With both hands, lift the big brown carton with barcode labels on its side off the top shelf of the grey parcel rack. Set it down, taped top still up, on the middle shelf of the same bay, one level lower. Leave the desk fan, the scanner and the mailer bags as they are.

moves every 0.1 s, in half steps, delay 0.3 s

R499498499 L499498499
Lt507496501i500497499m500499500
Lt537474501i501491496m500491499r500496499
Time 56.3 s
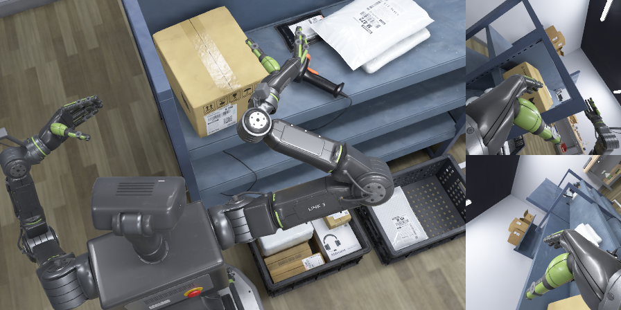C562 R513714440474487596596504526096t515488623i521606624m504606625r487607622l472604602e565747363 L396753411598483499498494400096t515512623i521394624m504394625r487393622l472396602e345829354

Lt558443487i503475486m500478495r499487495l497496497
Lt551418467i505469479m500461482r497472485l494491493
Lt512411453i505470475m500464479r496469480l490484486
Lt487437463i503485485m500480487r496478484l491484485
Lt479467480i501494493m501491491r498489489l493487486
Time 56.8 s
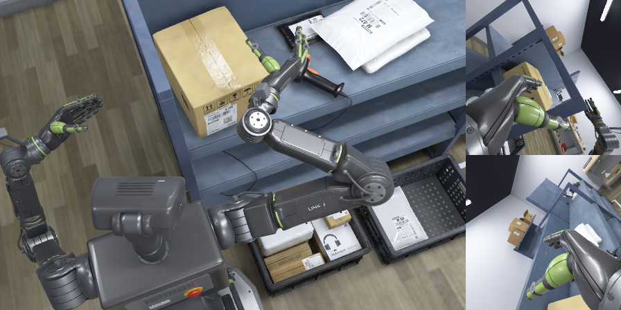C562 R513714440474487596596504526096t515488623i521606624m504606625r487607622l472604602e565748363 L397752411599483499498494400083t563477620i523379617m504378623r487385619l471395602e345829354

Lt488489494i500497496m501496496r499495495l497494493
Lt492495498
Rt507504501i500503499m500501500 Ll499498497
Rt537527501i501509496m500509499r500504499 Lr500500499
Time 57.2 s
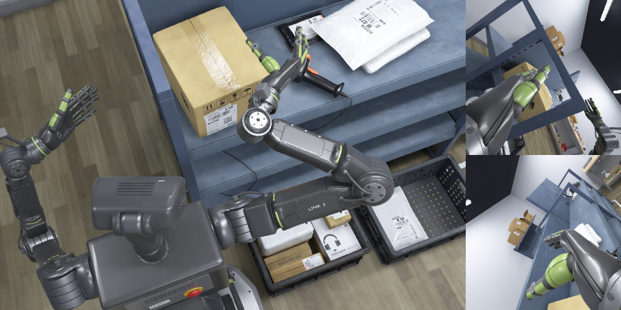C562 R513714440474487596596504526096t515488623i521606624m504606625r487607622l472604602e565748363 L396752411599483499498494400031t563402577i526360601m504350605r483358600l462380590e345829354

Rt558557487i503525486m500522495r499513495l497504497 Lt499499499r500499498
Rt551582467i505531479m500539482r497528485l494509493
Rt512589453i505530475m500536479r495531480l490516486 Lr500499498
Rt487563463i503515485l491516485
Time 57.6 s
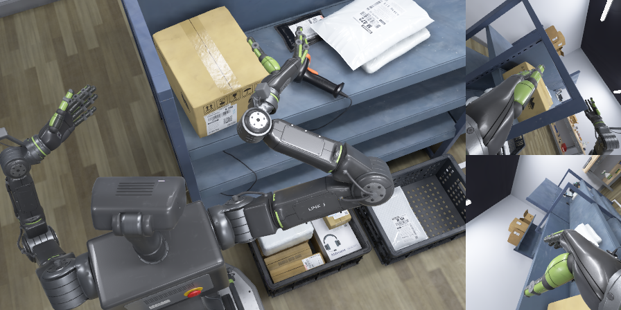C562 R513714440474487596596504526095t537501625i522610622m504612625r487609621l472604602e565748363 L396752411599483499498494400028t556397575i526360601m505346602r483356598l461379588e345829354

Rt479533481i501506493m501510491r498512489l493513486
Rt487511495i500503496l497506493
Rt492505499l498504495
R494502505499496499500t495503498r500501499l499502497 L501502501499502501500
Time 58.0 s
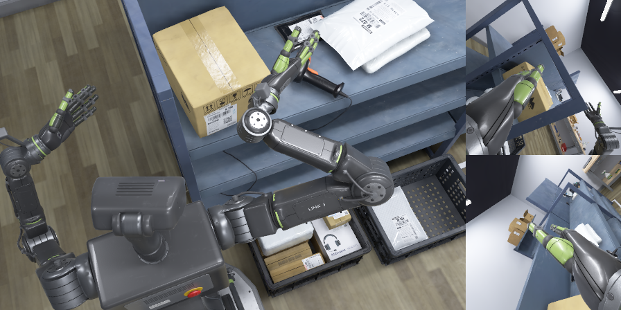C562 R513714440474487596596504526035t567596578i526640601m504651604r483641601l463618591e565748363 L397752411599483499498494400028t556396574i526360601m505346602r483358601l461379588e345829354

R491506517497488500500 L507508507498504504500
R492510529494482500500t499501499l499502497 L512514513500508508500
R491516538493476501500 L516516518498512510500
R491518544493472501500 L520520522497512511500
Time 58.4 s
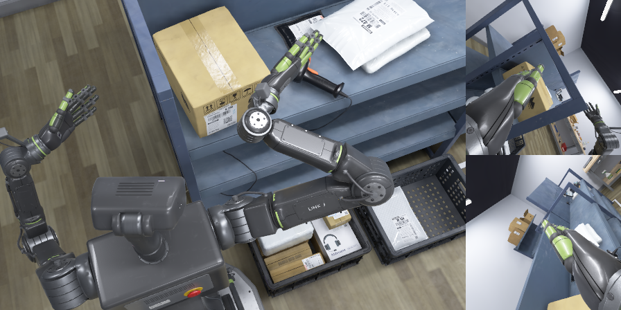C562 R513714441472488595596504529029t556603575i526640601m505654602r483645598l460621587e566750365 L397753412599484498497493400028t556396574i526360601m505346602r483358601l461379588e345829355

R488520549493470501500 L523522525497514514500
R487520548494470500500 L522522523495514515500
R484522545494470500500e461622607 L520522522497514514500
R483526543494468497500e454606586 L520522525495514513500
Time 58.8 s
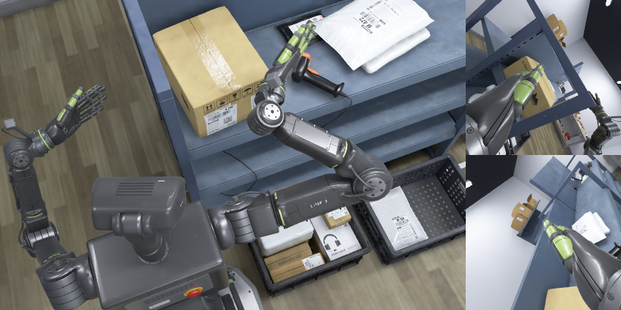C562 R511718448457492590590507544028t556604574i526640601m505654602r483645598l460621587e567760372 L401757415599490491490492401028t556396574i526360601m505346602r483358601l461379588e346827357

R489534541494468497500e455594558 L519522523495516513500
R493538537497468497500 L520522522497516514500
R500544535499468496500 L523522522497516514500
R504550534499468496500 L523522525497516514500
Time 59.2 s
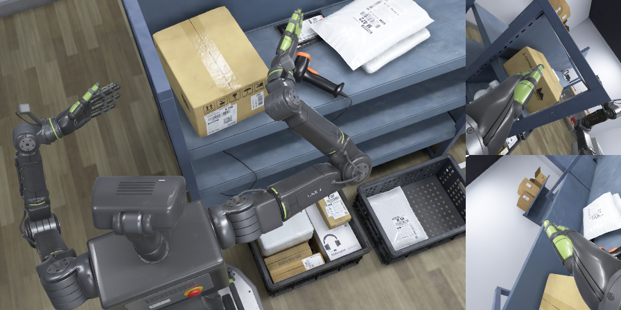C562 R506725460434498575575509566028t555604574i526640601m505654602r483645598l460621587e558789395 L406763422598501479479486403028t556396574i526360601m505346602r483358601l461379588e348821364

R507556531500468494500 L522522526497516511500
R510562529504468496500 L523522525497516511500
R508564526506468497500 L523522525495516513500e506464527
R505566523506468497500 L520518525495516513500e496456523
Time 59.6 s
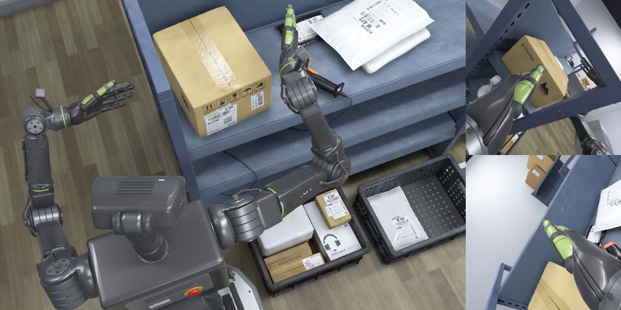C562 R506736467417501556556509582028t555604574i526640601m505654602r483645598l460621587e550806398 L411769427593511466468480407028t556396574i526360601m505346602r483358601l461379588e351816371

R501564518506470497500 L516516523495514510500e498456521
R497560514506474497500 L513514520495512507500e505464520
R494552508504478499500 L512512516495508507500e511472520
R493538504504484499500 L510508510497506506500
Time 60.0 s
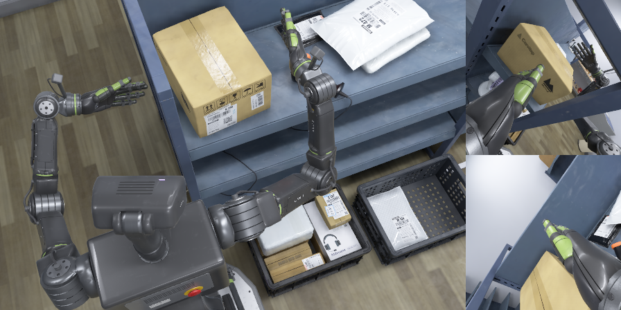C562 R508751473406500534534505594028t555604574i526640601m505654602r483645598l460621587e543819397 L416774433587517454459474413028t556396574i526360601m505346602r483358601l461379588e352807376

R497518500 L506502503
hold
R497496497500500500500
R497496497
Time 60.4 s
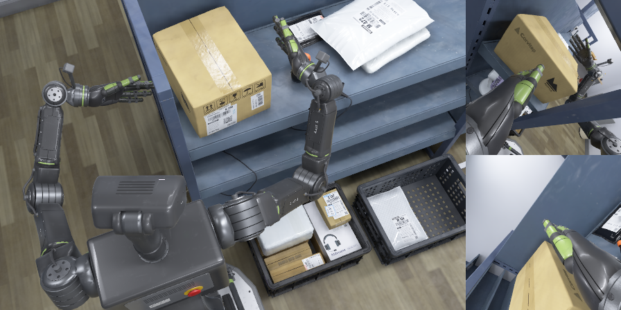C562 R506761474402500520520502598028t555604574i526640601m505654602r483645598l460621587e540823396 L419777436583519448454469416028t556396574i526360601m505346602r483358601l461379588e353804379

hold
hold
R499496496 L499496496
L497496494
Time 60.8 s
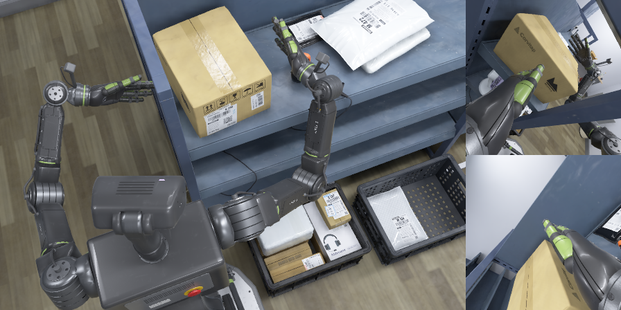C562 R506762474402500520520501598028t555604574i526640601m505654602r483645598l460621587e539823396 L419777437583519448454469416028t556396574i526360601m505346602r483358601l461379588e354804379

hold
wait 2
R490518498503492500500 L504502504498504504500
R480542499503482500500 L509508513497508506500
R476562503506476500500 L513512517495510507500
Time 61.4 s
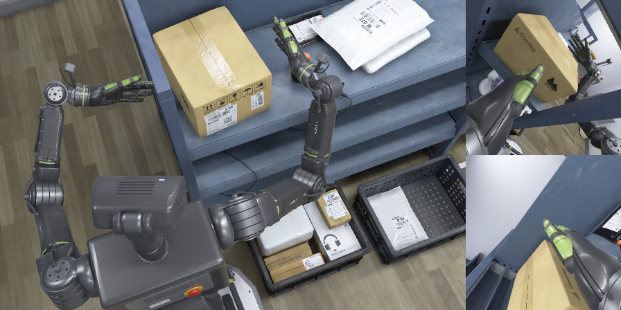C562 R506762474402500520520501598028t555604574i526640601m505654602r483645598l460621587e540823396 L419777436583519448455469416028t556396574i526360601m505346602r483358601l461379588e353804379

R476570503507474502500 L516516520493510507500
R476568501507476502500 L515512519494510505500
R477560499507478502500e467522503 L515510516495508507500
R482542495506482500500 L515508510497504506500
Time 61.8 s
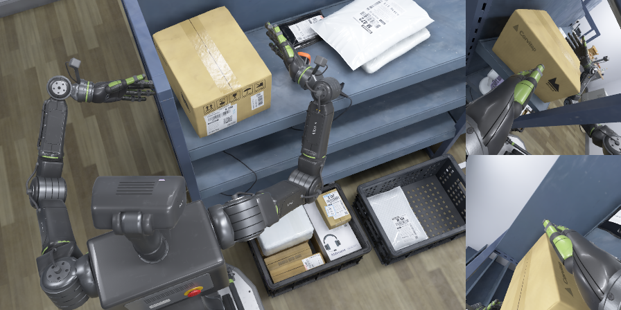C562 R502773474400499506506498600028t555604574i526640601m505654602r483645598l460621587e534829395 L421779440579521442451465420028t556396574i526360601m505346602r483358601l461379588e359798384

R486526491504486502500 L517504509497502503500
R489512485503488500500 L521500511
R491502481501490499500 L524498511e518480511
R487498480499488499500 L522498507501502499500e512480508
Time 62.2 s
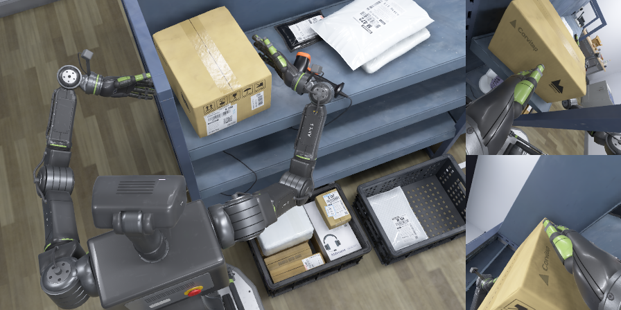C562 R498785474401498490490494599028t555604574i526640601m505654602r483645598l460621587e529833396 L425782444575521437448460424028t556396574i526360601m505346602r483358601l461379588e364794387

R479498481499486499500 L517496503503504497500e514482506
R474500481500486497500m500500499 L520496501503506494500i501497496e518484511
R468502478500484497500i501500500m500497503 L524496499503508494500i502496495e521486508
R476500471499482499500i501496504m500495506l500501498 L534498487503510494500i504495494m505497497e517496506
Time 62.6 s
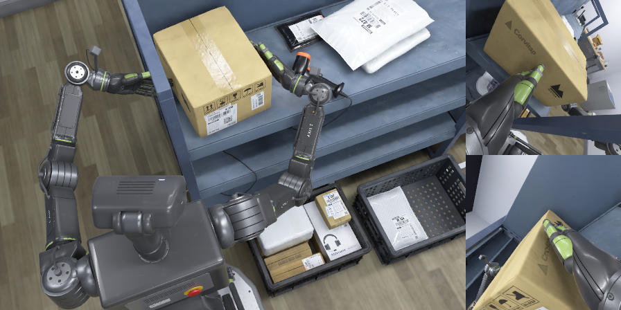C562 R496786470402498482483494598029t555604574i526642599m505654602r483645598l460621587e529833396 L428782446575521437448459425027t556396574i526360601m502348603r483358601l461379588e366790388

R490500463i501496505m500493509r500495506 L548498472502514493500i505494492m505496496e513504502
R506498454i502495506m499491512r500493508l500499500 L561500460i505494492m507496496e511508503
R519498447i502494507m499490513r499492509l500499501 L574500450i506496493m508497496
R526498443499482499500i502493508m499489514r500491511l499499500 L581500444499520493500i507498495m510499499
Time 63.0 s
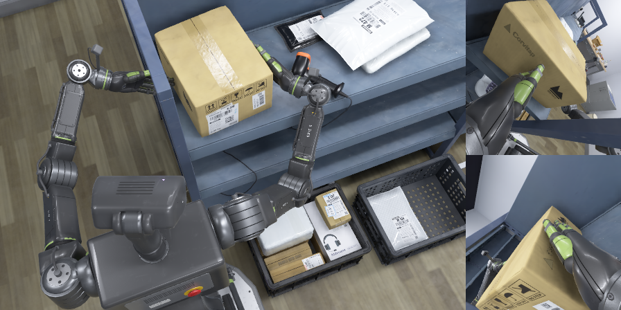C562 R495786468402498481481494598035t555604574i526649590m505660593r483650590l460624584e529833394 L431781446575522438449461424027t556396574i521360601m497348604r483358601l461379588e364790388

R529498443i502492508m499487516r499490512l499499501 L583500442i507502501m511502502
R526496446m499486517r500490512 L579500444i508504502m512504506
R523496449499480499500m499485518r500489513l500500498 L576500443499524493500i509507508m513506508
R519498450499478499500i502492508m500484518r500488513l500501497 L571500445i513510511m513509512
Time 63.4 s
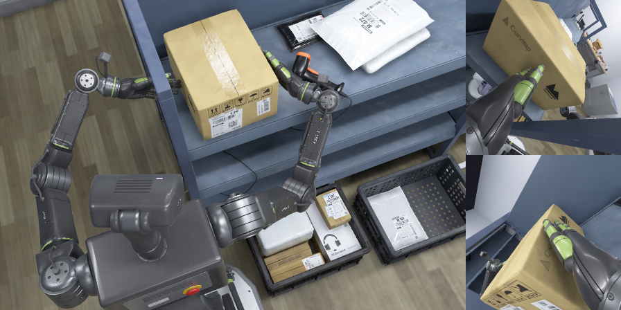C562 R504786461402499482482494598036t555604574i526648590m505660593r482650591l460623585e534834389 L440781439577522441451462422036t556396574i520350587m497340593r483358601l461379588e361795386

R520498451499478499500i501492509m500485517r500488513l500502496 L570500443499526493500i511509513m516510514
R523498457499482499500i501492509m500484518r500487514l500502495 L566498444497524494500i514510514m514512517
R521496467499486499500i501492509m499484517r500487514l499503496 L553496451499524496500i512511515m515514518
R519498488499492501500m499484517r500489511 L525498466499520499500i512511514m515513515
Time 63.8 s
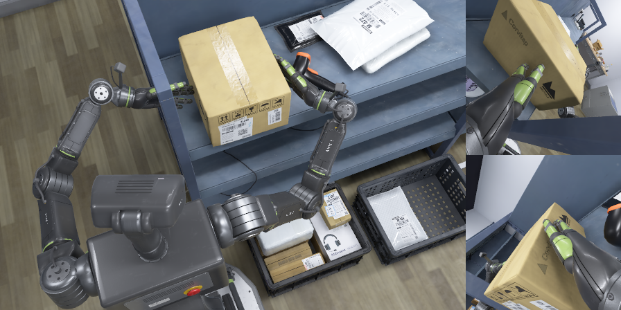C562 R515786453402499482482495598034t555604574i528646591m505660594r482649592l460622587e538834385 L450782432579522442453461421038t556396574i522349584m499337588r483358601l461379588e360798385

R517498506499498501500i501494507m499483517r500489511l500499501 L498498477499514499500i512511512m514512513
R508496514500500500500i500498503m499485514r500491508 L473496473i509508508m510512511e488504492
R502496514500502500500i499503498m500490509r500498502 L450500470500510497500i500502503m504507507
R498496507i498505496m500492507r500507494 L434510476500498506500i494496498m494497497
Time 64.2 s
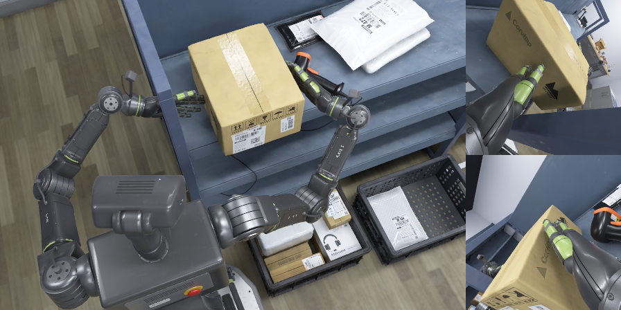C562 R522786450401499484484496599026t555604574i528639599m504651604r482641601l459625583e540833383 L455782426579523442454459421029t556396574i531357596m510347602r483358601l460379588e360798384

R496496501i499503497m500495504r500510491 L430520480501488516500i493495496m489492493
R496496498503496500500i499502498m500498502 L425526472501482521500i493496497m491492493
R497496497m500500499 L424530459499480525500m494496496
Rm501502498 L433532439496478525500m497499499
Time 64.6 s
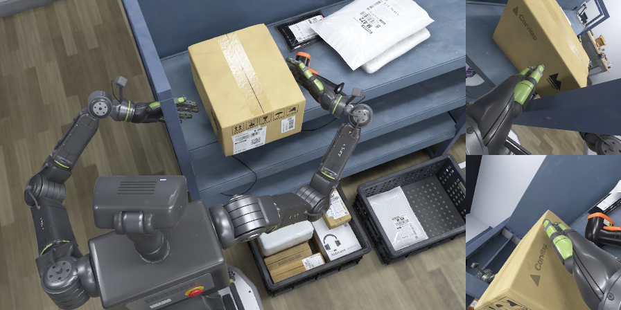C562 R524785453401499487487496599023t555604574i527642598m504641614r482640603l460623585e541831384 L445784421578525443456457421025t556396574i532359599m513353608r483358601l460379588e349799378

R499496496503496500500m501503497 L451528423491478522500
Rm501503497 L479522407485478516500i500500499
R500498497503498500500m501503497 L507516401483480511500
R500500497m501504497 L533510401482486501500i500500499
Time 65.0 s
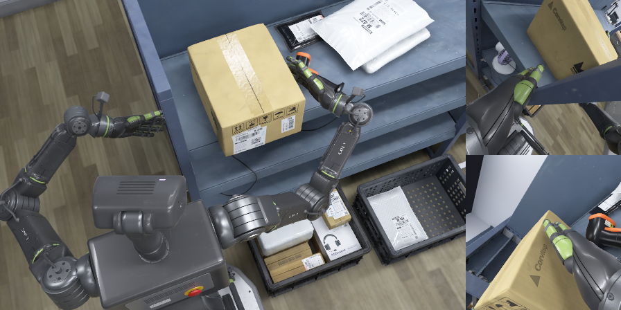C562 R524785453401499486486495599024t555604574i527643597m503642613r482645598l460623585e540831385 L431791413580538454476450417029t556396574i527356597m505347602r483358601l460379588e336798369

Rm500508492 L554504409483490494500
R499500499501500499500 L572500428493492490500i500500501
Rm500505495 L587498449503492486500
R499498499501500501500 L594494478515494484500
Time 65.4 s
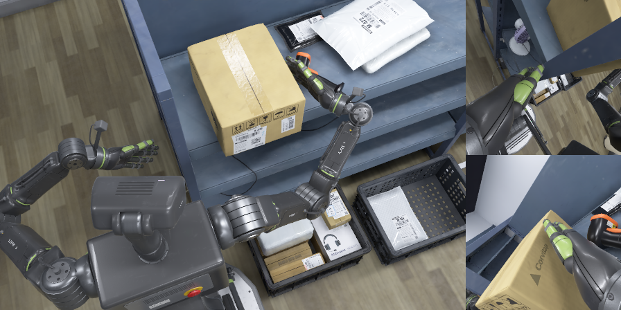C562 R524785453401499484484493598027t555604574i527643597m505647608r482645598l460623585e540831385 L433796390585538462493438422029t556396574i527356596m504346602r483358601l460379588e328797360

R499498499 L595492499525496483500
R499500499 L582492514528492483500
L570490522529488481500
R496498498 L553486525528484483500l500498497
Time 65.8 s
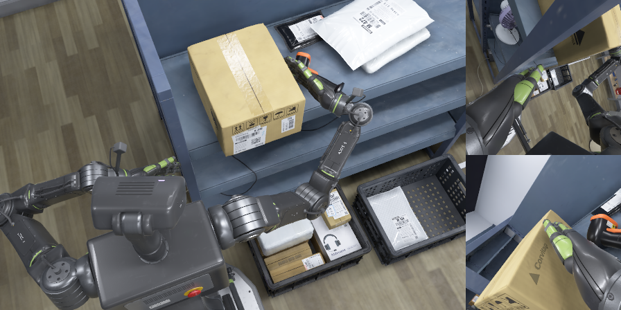C562 R524786453401499484484492598030t555604574i527643597m504654602r482645598l460623585e540831385 L453795382590530468490444418030t556396574i527356597m504346602r483358601l460379588e341801371

L542486524525484483500e552536515
L530490521522486485500
L521492516517488489500
L511494509
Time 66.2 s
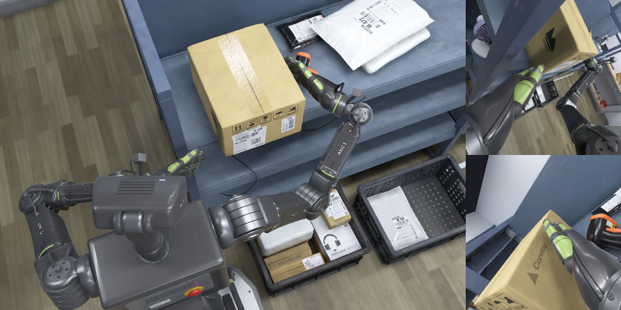C562 R524786453401499484484492598030t555604574i527643597m504654602r482645598l460623585e540832385 L467792387596522482491463407029t556396574i527356597m504346602r483358601l461379588e353809377

hold
L499498499500498500500
hold
hold
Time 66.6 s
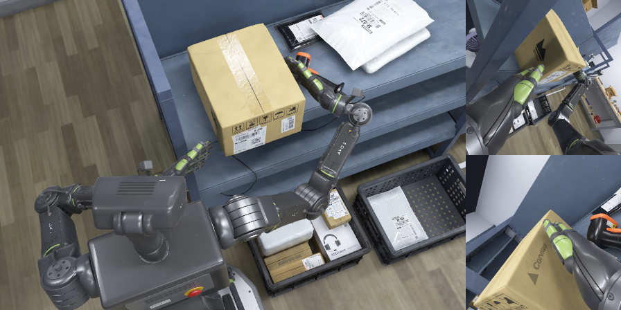C562 R524786453401499484484492598030t555604574i527643597m504654602r482645598l460623585e540832385 L472790390598517490495473404029t556396574i527356597m504346602r483358601l461379588e358813377

R497500497501502501500 L503492500506500495500
L506486503512498489500
R497500497501502501500 L507488510515492486500
R497498497501504501500 L509490519516488488500
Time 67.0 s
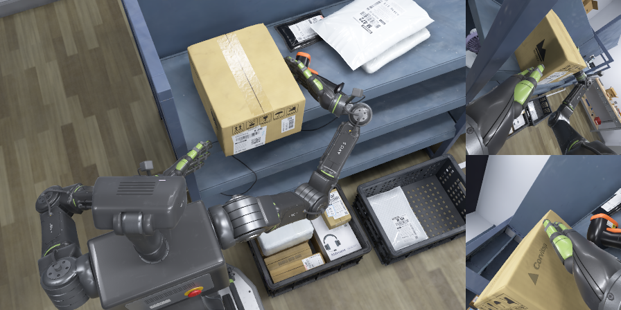C562 R524786453401499484485492598030t555604574i527643597m504654602r482645598l460623585e539832385 L472790391598516491496473404029t556396574i527356597m504346602r483358601l461379588e358814377

R496498498 L512494525514486492500
L512496525512484495500
R497500497503502500500 L510498526510482496500
L509498527510482496500e533516500
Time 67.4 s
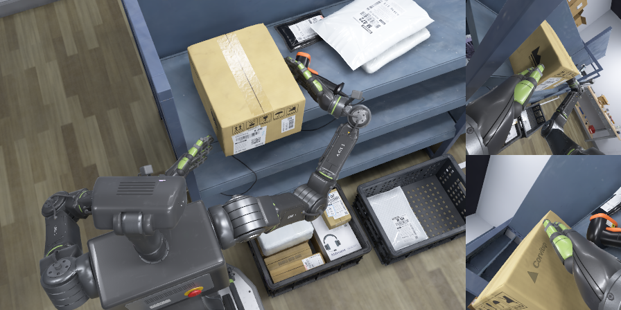C562 R523786453401498486487491599030t555604574i526643597m504654602r482645598l460623585e539833384 L474787394600509497499483401029t556396574i527356597m504346602r483358601l461379588e361819375

L508498526509482497500e531514501
L506498524509482497500e531514498
L506498527509484497500e530512500
R497498497 L505498528507484499500e519498509
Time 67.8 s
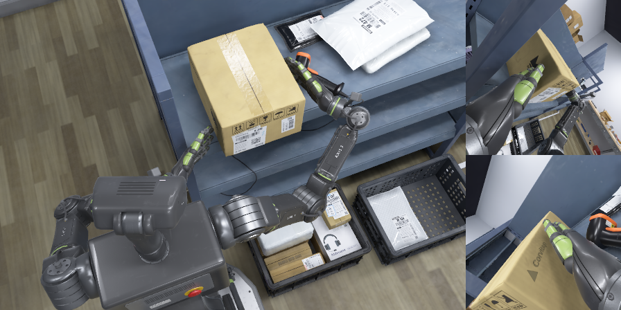C562 R523787453401498488488489599030t555604574i526643597m504654602r482645598l460623585e538834384 L476787400599505511511491401029t556396574i527356597m504346602r483358601l461379588e368824374

L503500527507484499500e512482516
L503498527507484499500e509474522
R497498497500502500500 L500498527507486499500e508472523
L500498527507486499500e506470521
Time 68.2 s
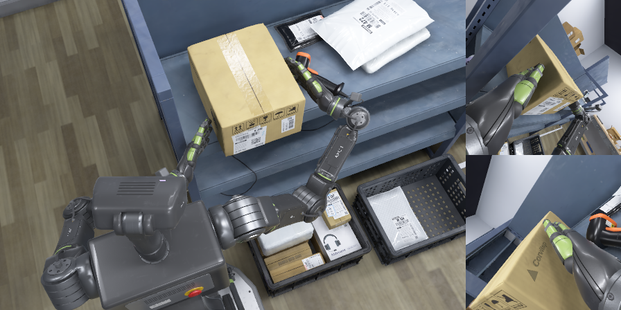C562 R523787453401498488488489599030t555604574i526643597m504654602r482645598l460623585e538834384 L478787407597502524524497403029t556396574i527356597m504346602r483358601l461379588e374826375

R499498499 L500498527508486500500e508470520
L500498527507486502500e514482515
L499500525507486502500e518494508
R496498498 L501498524507488502500
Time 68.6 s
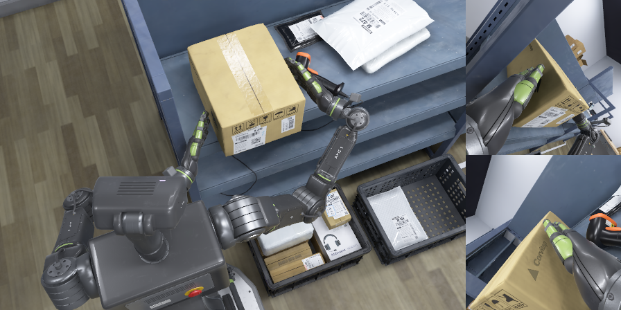C562 R523787453401498489489489599030t555604574i526643597m504654602r482645598l460623585e538834384 L479787415593500536536502407029t556396574i527356597m504346602r483358601l461379588e375818380

R494498497 L501498521506490503500
R492498494 L502498517504492502500
R488496492 L509498513
R481496491500498500500 L515500508500502500500
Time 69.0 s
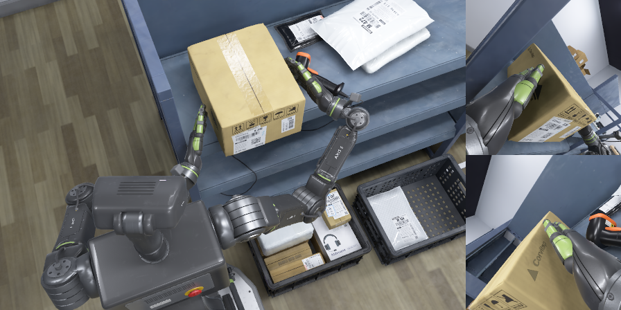C562 R523787453401498489489489599030t555604574i526643597m504654602r482645598l460623585e537835384 L479787421590499544544507411029t556396574i527356597m504346602r483358601l461379588e378817381

R479498489500494500500 L515498502500506500500
R482500489501490499500 L515500502500510500500m500501500
R479500489501488499500r501500500 L520500504500514500500i500502502m500501501r499499498
R475500488501484499500m500496505 L523500504500516500500i500503502m500503504r499500499e497486508
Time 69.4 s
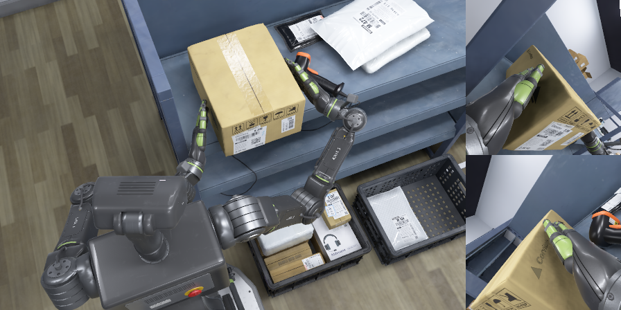C562 R520787452401497488488490599030t555604574i526643597m504654602r482645598l460623585e536836383 L481787424589499546546509412030t556396574i527356597m504345601r483357600l461379588e380817382

R469500485501482499500i501497504m500493508 L525500504500520500500i500503503m500506507r499504503
R467500485500480497500i501496505m500492510l500499501 L527500505500522500500m500507509r499504504
R467500485500480497500i501495507m500492511r501494509l500499501 L525500504i500503503m500509512r499505504
Ri501492510m500490513r500492511l500497504 L523500501501522499500i500504505m500510513
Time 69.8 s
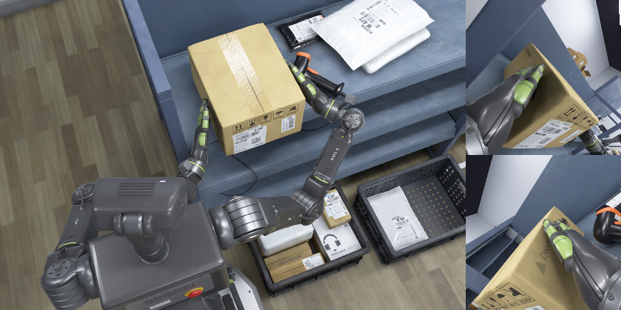C562 R518787450401497485485489598036t555604574i526649590m504661592r482650590l460623584e536836383 L483787424589499545545509411034t556396574i527353592m504341594r483352594l461379588e381816382

Ri501491512m500489515r500491512 Li500505506r499505504
Ri501490513m500487516r500490513l500496506 Li500506508m500510513r499507507l499498498
R471496486i501489514m500487517r500489513l500497504 L520496498i500507509m501511514r499507508l499498497
R471484486501478499500i501488515m500485518r501488515l500496505 L520484498m501513516r499508509
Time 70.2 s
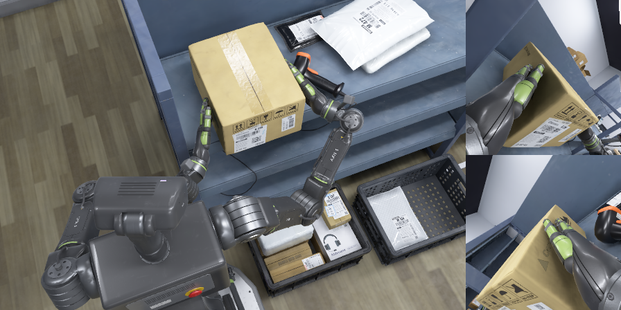C562 R518787450401498485486489598037t555604574i527651587m504662589r482652588l460625582e536836382 L484787425590499544544509411036t556396574i527351589m504339592r483351591l461379588e382816382

R471470483506478500500i501487516m500484519r501486516l500498503e499484528 L520470498504522502500i500508510m501515517
R471456481508478500500i502487516m502483519r502484517l501498503e500482533 L520456495i501508511m502516519r500508510e492456521
R473446476511480500500i504486515m504483519r505485516 L522446491508524503500i503509511m505518520r503508510e488438528
R476444465513482499500i504486515m505483519r505484517l502497503 L525438480513528505500i504510512m507519521r504508510e482424530
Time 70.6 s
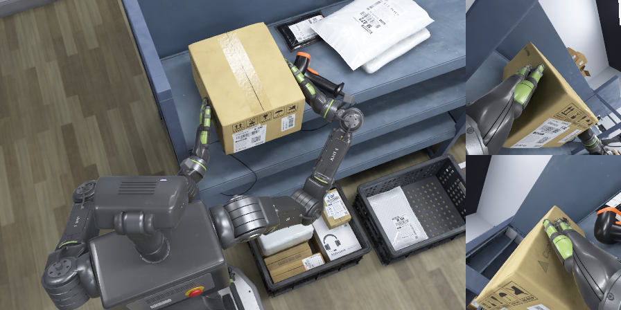C562 R518786451401498486486490599036t555604574i525649589m503661592r481651590l459624584e536836383 L484786425589499545545508411035t556396574i526352590m503339592r481351591l460377585e382816382

R479442451511484498500i505487514m505483518r506484516 L528436471513532505500i506512514m509519520r504508510e476414530
R483452431509488497500i506486514m506482518r507484516l502499501 L528444460511536503500i507512514m510520520r505508509e471418524
R485460413509492497500i506487513m507481519r507486514l501499501 L529452449511542503500i508513514m512520521r505508509e470438514
R485460399509496497500i507487513m507480519r508486514l501499500 L526454443510546505500i506514515m513520520r506505507e466452507
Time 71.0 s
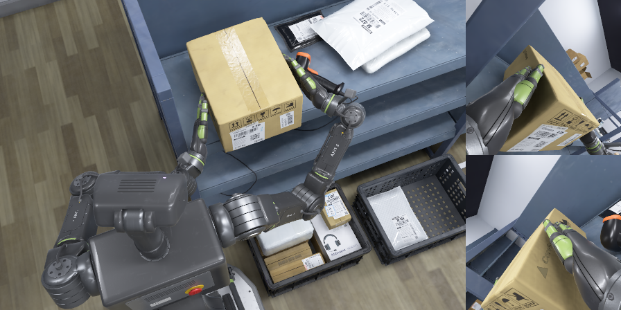C562 R518777450401498489489488599032t555604574i523645595m500657597r478647594l460622587e538833385 L482778425589499545545508411034t556396574i521353592m495342595r477354594l460377585e381804388

R483458393509498497500i507487512m508480519r508485515 L526450443510548505500i507514514m514521521r506505506e466438507
R483458390510498496500m508479520r509485515 L526452446511548503500i508514514m515521521r507505507e463424507
R483462390509498495500i506487512l499500500 L527456447511550503500i508515514m515522521r508507508e465434503
R484468392509500495500i505485513m507478521r507484516l498501500 L530462450510552505500i508515514m515521520r508507508
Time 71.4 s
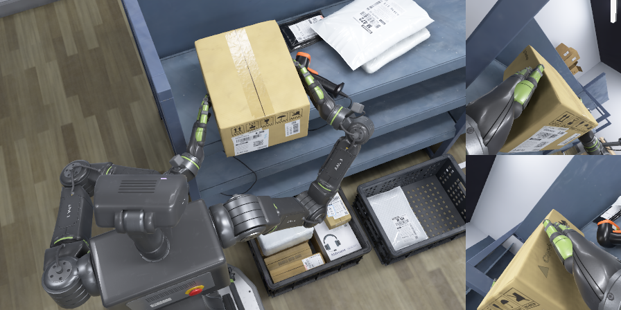C562 R523769435400497504504489599031t555604574i525644596m502656598r480646595l462621586e539836376 L484770414595498531532508405032t556396574i522355594m496344597r477355596l460377585e376795390

R484474395507502493500m506476522r507483516 L536468453511554503500i508515514m515522521r508507508e476478498
R487484400507502493500m505476522 L541478456513556502500i507514513m516523520r507507507e482490498
R488492405509502492500i504485514m505475522r506482516 L547488456511556503500i506514513m516524521
R491500410507500490500i503484514m504475522r505482516l500500499e504502475 L553496457511554503500m515525522
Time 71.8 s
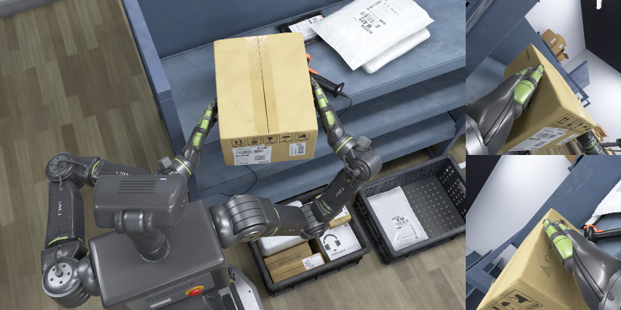C562 R528764418403497523524488596031t555604574i527644596m505656598r483647595l461622586e540838370 L485764404599497513513508401031t556396574i526356596m500344598r481355598l460377585e371787390

R493504416506500489500m504475522e503506448 L558502454513556502500i503512511m514525521
R497510421506500489500i503484514m504474522r504483515e496510422 L567510452513556502500m513525521r502506506
R500514426506498489500m503474521e486512417 L571514447513554502500i502511510
R500518435506494489500i502485514r503484514e477510423 L573516446511552500500m512526521r501505506
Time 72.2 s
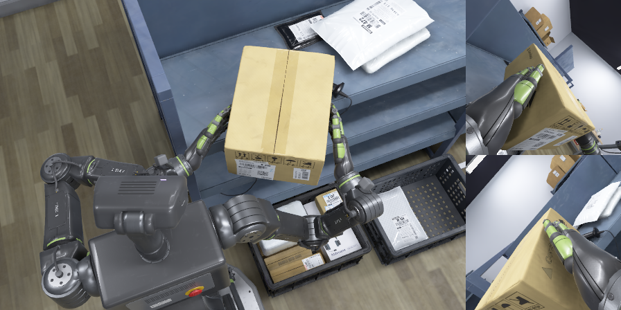C562 R536763397413497549549489587030t555604574i528643596m505655600r484645597l460622586e541840358 L491763395599497487488509401029t556396574i530358599m505345600r486356598l460377585e370788390

R499518443506492489500e475508425 L571518445511552500500i501510509m511525520r500505506
R496516455505490490500e474502431 L569516445513548499500i501509509r499505505
R493514463503486489500r504486512e475496438 L564512446513544499500i500509508m511526521r499505505
R488510473503482489500i503487512r504487512e482492451 L557506447511542498500i500508508m511526520r498505505
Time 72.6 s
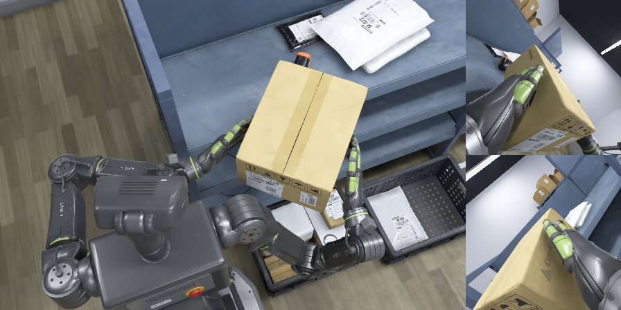C562 R545768381424497565565488575029t555604574i527642598m504653602r483643599l460622585e534843336 L500768388595497468469509405029t556396574i530359599m506345601r486356598l460377585e376791391

R484506482505480490500i504488511e490492466 L550504448511540498500i499508508r499504504e552494506
R473500498505478490500r504488511e503496492 L540498455i499507507m511526520r499504504
R466494510i504489510r504488511e515496510 Lr499503503
Rr504488511
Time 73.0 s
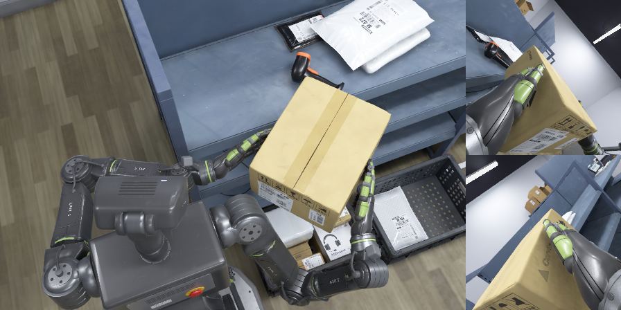C562 R552773370432498573573488568028t555604574i526642599m504653602r483643600l460622585e526842321 L508773384591498458458509409029t556396574i528358599m505346601r484357599l460377585e382795391

Rm506477519r504489510 Lm512526521
Ri504490509 Li502507506r501502502
Rr504490510 Li502506506m512527521
Ri505491509r504490509 Li502506506r501502502
